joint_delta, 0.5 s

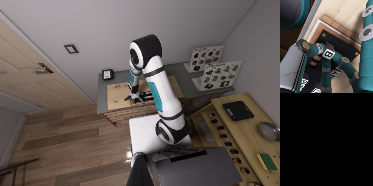R joints -22 42 124 0 14 43, 437 151 887, 0 0 -100, 93 -37 0, 13, tips 0 -15 146, 97 -31 142, 10 13 147, -7 10 146, -93 -31 144. Torso joints 818. Base. Head -10 60. Camera 8 177 1747, 49 -9 -87, -17 -98 0

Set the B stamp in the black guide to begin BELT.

R498511495492495505487t500508496i503499498m495490494r503496497l500500500 E499500
